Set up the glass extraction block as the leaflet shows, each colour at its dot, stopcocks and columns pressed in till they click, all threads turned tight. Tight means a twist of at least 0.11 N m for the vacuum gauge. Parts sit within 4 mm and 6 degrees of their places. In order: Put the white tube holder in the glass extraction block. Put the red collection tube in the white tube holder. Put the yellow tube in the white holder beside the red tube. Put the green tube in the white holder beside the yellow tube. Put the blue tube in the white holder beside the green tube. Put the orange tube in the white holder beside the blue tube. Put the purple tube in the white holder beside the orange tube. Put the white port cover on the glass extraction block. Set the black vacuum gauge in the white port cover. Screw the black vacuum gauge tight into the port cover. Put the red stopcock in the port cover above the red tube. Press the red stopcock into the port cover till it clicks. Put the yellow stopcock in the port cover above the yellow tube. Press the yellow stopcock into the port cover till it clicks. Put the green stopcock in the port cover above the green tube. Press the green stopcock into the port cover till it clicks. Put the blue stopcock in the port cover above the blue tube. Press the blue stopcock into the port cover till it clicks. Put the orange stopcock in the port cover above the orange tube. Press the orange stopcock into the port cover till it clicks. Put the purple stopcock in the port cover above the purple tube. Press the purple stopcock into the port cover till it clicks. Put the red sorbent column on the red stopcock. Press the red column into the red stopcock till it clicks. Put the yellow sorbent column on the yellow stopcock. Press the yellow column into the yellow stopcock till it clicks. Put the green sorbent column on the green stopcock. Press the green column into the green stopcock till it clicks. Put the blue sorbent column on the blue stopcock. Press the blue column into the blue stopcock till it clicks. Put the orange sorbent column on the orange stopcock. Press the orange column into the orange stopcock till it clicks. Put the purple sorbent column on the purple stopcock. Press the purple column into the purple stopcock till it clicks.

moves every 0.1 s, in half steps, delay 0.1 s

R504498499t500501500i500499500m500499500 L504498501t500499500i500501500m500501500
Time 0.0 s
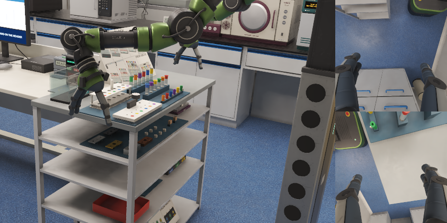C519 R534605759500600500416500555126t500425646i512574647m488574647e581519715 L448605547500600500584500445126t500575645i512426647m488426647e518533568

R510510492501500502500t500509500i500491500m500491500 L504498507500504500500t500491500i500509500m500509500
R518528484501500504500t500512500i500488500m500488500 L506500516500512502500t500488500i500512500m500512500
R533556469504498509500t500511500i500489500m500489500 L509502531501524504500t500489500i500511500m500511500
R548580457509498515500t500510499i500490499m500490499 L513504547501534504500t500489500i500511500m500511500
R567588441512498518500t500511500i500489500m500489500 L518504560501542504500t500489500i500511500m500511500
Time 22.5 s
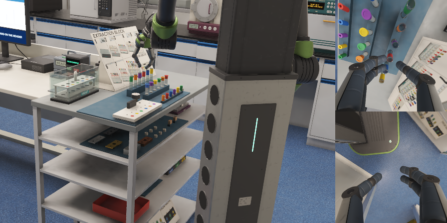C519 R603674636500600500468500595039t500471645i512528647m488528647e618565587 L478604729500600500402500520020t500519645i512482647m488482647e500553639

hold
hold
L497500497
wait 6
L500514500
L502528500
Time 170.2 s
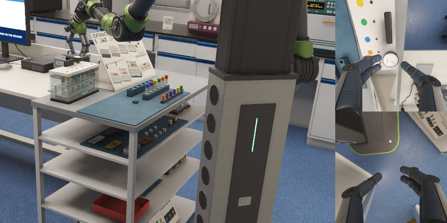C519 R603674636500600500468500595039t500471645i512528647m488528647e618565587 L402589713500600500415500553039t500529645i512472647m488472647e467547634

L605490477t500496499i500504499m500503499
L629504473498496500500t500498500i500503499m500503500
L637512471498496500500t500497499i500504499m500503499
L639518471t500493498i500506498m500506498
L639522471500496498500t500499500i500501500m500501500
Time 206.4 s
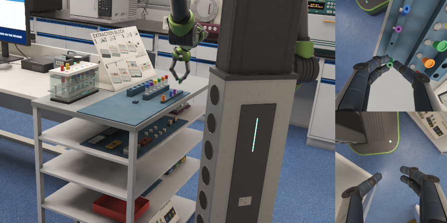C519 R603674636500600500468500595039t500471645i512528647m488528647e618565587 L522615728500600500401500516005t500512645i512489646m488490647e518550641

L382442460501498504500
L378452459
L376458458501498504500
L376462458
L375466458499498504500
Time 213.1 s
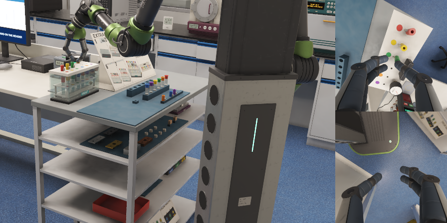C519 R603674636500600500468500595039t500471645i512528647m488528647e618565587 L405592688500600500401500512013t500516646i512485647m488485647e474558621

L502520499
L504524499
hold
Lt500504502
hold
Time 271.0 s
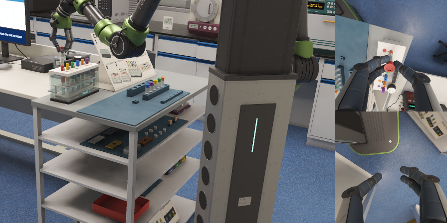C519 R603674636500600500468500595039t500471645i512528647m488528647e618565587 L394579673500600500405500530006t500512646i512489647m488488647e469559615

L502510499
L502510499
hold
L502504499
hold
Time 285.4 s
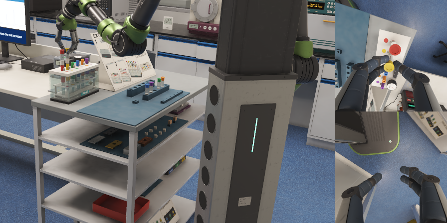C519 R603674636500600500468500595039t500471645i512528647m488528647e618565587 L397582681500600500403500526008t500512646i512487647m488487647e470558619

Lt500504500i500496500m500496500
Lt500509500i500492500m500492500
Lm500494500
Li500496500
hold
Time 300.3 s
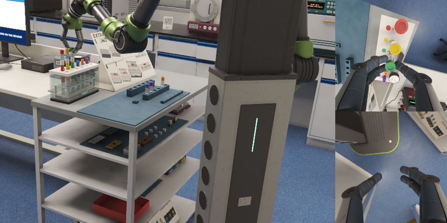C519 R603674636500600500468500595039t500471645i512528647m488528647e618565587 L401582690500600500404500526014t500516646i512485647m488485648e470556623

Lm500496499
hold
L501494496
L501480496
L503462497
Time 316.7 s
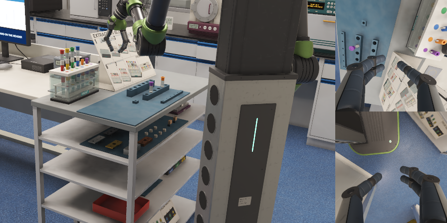C519 R603674636500600500468500595039t500471645i512528647m488528647e618565587 L449583710500600500404500527026t500522645i512480646m488479647e490559629

L618554538
L616556538500502498500
L616558540
L616558540
L616556540502502500500
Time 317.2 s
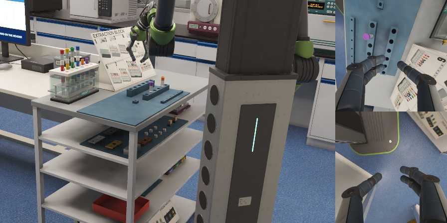C519 R603674636500600500468500595039t500471645i512528647m488528647e618565587 L474595719500600500404500529026t500522645i512480646m488479647e499559630

L612556537
L605554533
L586544526500502498500
L563536518
L535520509
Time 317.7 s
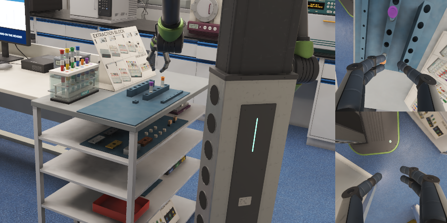C519 R603674636500600500468500595039t500471645i512528647m488528647e618565587 L496606727499600500404499529026t500522645i512479646m488479647e508555636

L514510503
hold
L500498498
hold
hold
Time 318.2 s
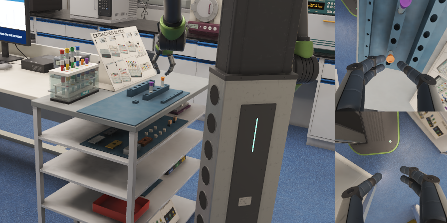C519 R603674636500600500468500595039t500471645i512528647m488528647e618565587 L502610729500600500405500530026t500522645i512479646m488479647e509554638

hold
L499498498
L497498497
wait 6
L500516498
L500534498
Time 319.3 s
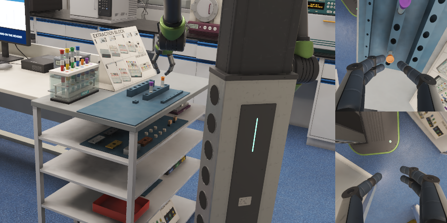C519 R603674636500600500468500595039t500471645i512528647m488528647e618565587 L502610729500600500405500530026t500522645i512479646m488479647e509554637

L500548498
L500546498
L499532498
hold
hold
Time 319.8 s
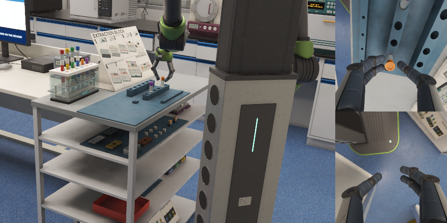C519 R603674636500600500468500595039t500471645i512528647m488528647e618565587 L502618729500600500405500530026t500522645i512479646m488479647e509553638

hold
hold
L500498498t500496500i500503500m500505500
Lt500495500i500504500m500506500
Lt500495500i500504500m500506500
Lt500495500i500504500m500506499
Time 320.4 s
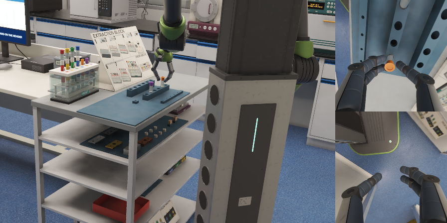C519 R603674636500600500468500595039t500471645i512528647m488528647e618565587 L502619729500600500405500530019t500518645i512482646m488483647e509554638

Lt500495500i500504500m500506499
Lt500495500i500504500m500505500
Lt500495500i500504500m500505500
Lt500499500i500504500m500499500
Lt500498499i500501500m500501499
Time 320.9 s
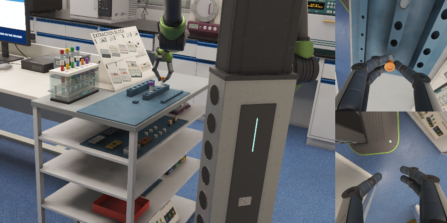C519 R603674636500600500468500595039t500471645i512528647m488528647e618565587 L502619729500600500405500530008t500513646i512487646m488489647e509554638

Lt500496498i500502499m500503499
L500496498i500501499m500504499
L500478498i500502499
L499456498
L487438495
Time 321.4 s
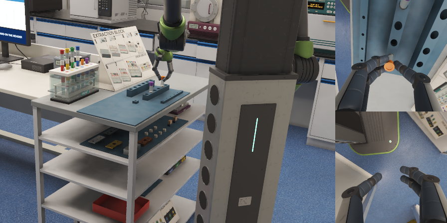C519 R603674636500600500468500595039t500471645i512528647m488528647e618565587 L502618729500600500405500530007t500512645i512487647m488489647e509554638

L469430490
L440430483
L411432475500498502500
L390438470
L378442469
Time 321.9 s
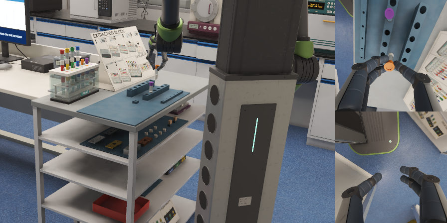C519 R603674636500600500468500595039t500471645i512528647m488528647e618565587 L491603726500600500404500530007t500512645i512487646m488489647e506556635

L374448468500498500500
L372452467
L372454467500498500500
L372456467
L372456467
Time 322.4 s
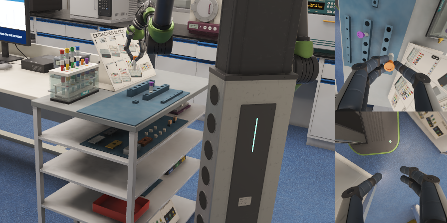C519 R603674636500600500468500595039t500471645i512528647m488528647e618565587 L465592720500600500404500529007t500512645i512487646m488489647e496557632

L372458467500498502500
L371460465
L371462465
L371462465500498500500
L372462467
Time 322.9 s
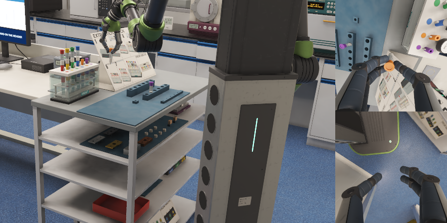C519 R603674636500600500468500595039t500471645i512528647m488528647e618565587 L437584713500600500404500528007t500512645i512487646m488489647e485556632

L374464468
L382468470500498500500
L404476473
L429484480
L460494486
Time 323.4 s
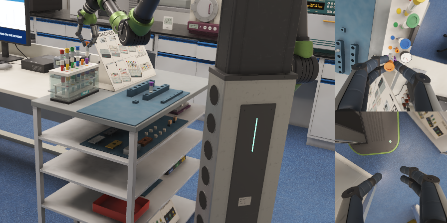C519 R603674636500600500468500595039t500471645i512528647m488528647e618565587 L412578707501600500404501526007t500512645i512487646m488489647e473551634

hold
L497498497501500502500
hold
hold
hold
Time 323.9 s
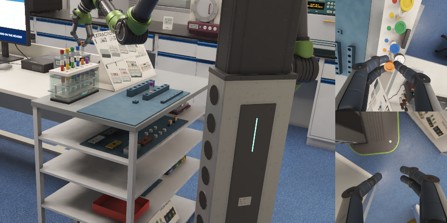C519 R603674636500600500468500595039t500471645i512528647m488528647e618565587 L408577706500600500404500526007t500512645i512487646m488489647e470550633

L502498499
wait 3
L502498499
L504498499
hold
Lt500498500i500503499
hold
hold
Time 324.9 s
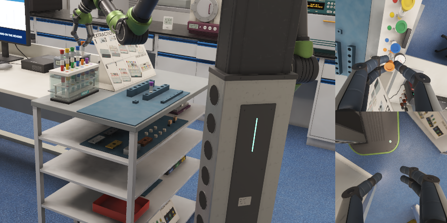C519 R603674636500600500468500595039t500471645i512528647m488528647e618565587 L409577706500600500404500526007t500512646i512487646m488489647e471550633

hold
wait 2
L500502500
L498508501
L498510501
L498510500
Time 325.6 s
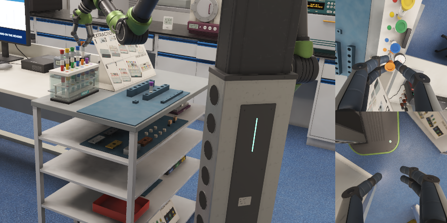C519 R603674636500600500468500595039t500471645i512528647m488528647e618565587 L408578707500600500404500526007t500513646i512487646m488489647e471550633

L499508498
L500508498t500496498m500502499
L500508498
L502510499
hold
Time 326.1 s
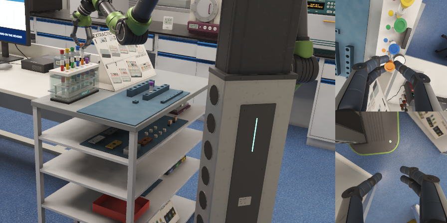C519 R603674636500600500468500595039t500471645i512528647m488528647e618565587 L408580707500600500403500526007t500512645i512487646m488489647e471550633

hold
hold
hold
Lt500499500i500501500m500502500
Lt500500501i500501500m500501500
Lt500502500i500498500m500498500
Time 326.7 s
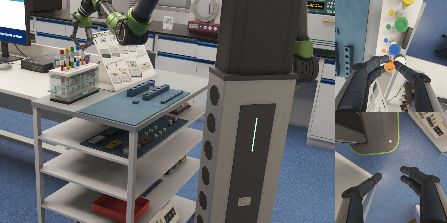C519 R603674636500600500468500595039t500471645i512528647m488528647e618565587 L408581707500600500403500526008t500512646i512487647m488489647e471550633

Lt500503500i500497500m500497500
Lt500504499i500496500m500495500
Lt500508500i500492500m500492500
Li500495500
hold
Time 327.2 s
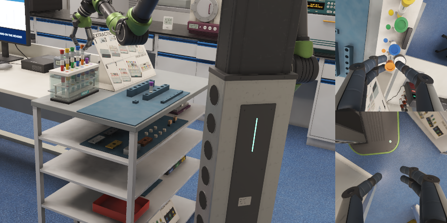C519 R603674636500600500468500595039t500471645i512528647m488528647e618565587 L408581707500600500403500526020t500519646i512481647m488482647e471550633

Li500499500
hold
L500488498
L500470498
L505458497
L512456495
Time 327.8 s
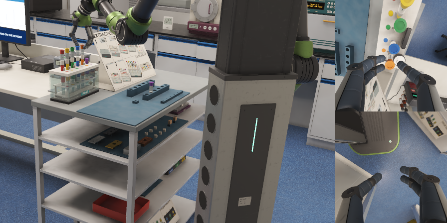C519 R603674636500600500468500595039t500471645i512528647m488528647e618565587 L408580707500600500404500526026t500522646i512479647m488479647e471550633

L522466493
L532480489
L534498488
L525512490
L516520494
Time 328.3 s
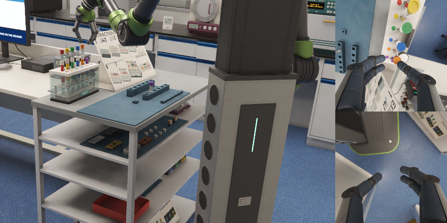C519 R603674636500600500468500595039t500471645i512528647m488528647e618565587 L413574705500600501404499526026t500522646i512479647m488479647e472551633

L507522496
L502520499
L502522499
L502524499499500498500
Lt500503501
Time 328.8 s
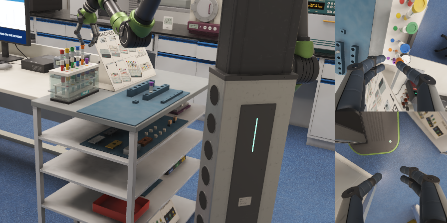C519 R603674636500600500468500595039t500471645i512528647m488528647e618565587 L414577705499600501403498526023t500520645i512479647m488479647e474552632

hold
Lt500504502
Lt500505502
hold
L505508497
L507490496t500506503
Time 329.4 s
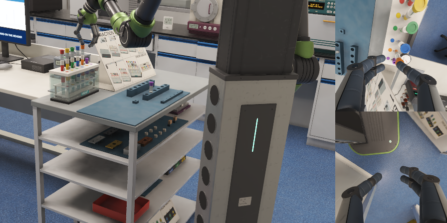C519 R603674636500600500468500595039t500471645i512528647m488528647e618565587 L414577705498600501403498526024t500520644i512479647m488479647e474552632

L524478496
L549474496
L580484495t500499500
L610508491500502500500t500497499
L626532491t500496499
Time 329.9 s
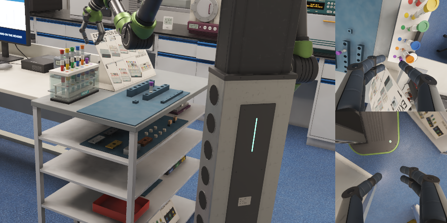C519 R603674636500600500468500595039t500471645i512528647m488528647e618565587 L422574705500600500404500526029t500525647i512479647m488479647e476553631

L630550492
L628560493t500499499
L626564493499502498500
L624568492
L624568492500504498500
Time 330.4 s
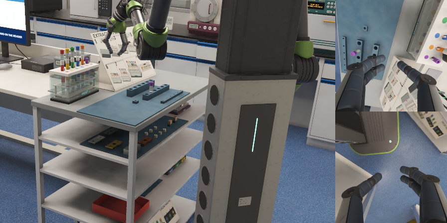C519 R603674636500600500468500595039t500471645i512528647m488528647e618565587 L450585703500600500404500528026t500522645i512479647m488479647e490561623

L624572492
L622572492500502500500
L619574493500502500500
L615572492
L601566493
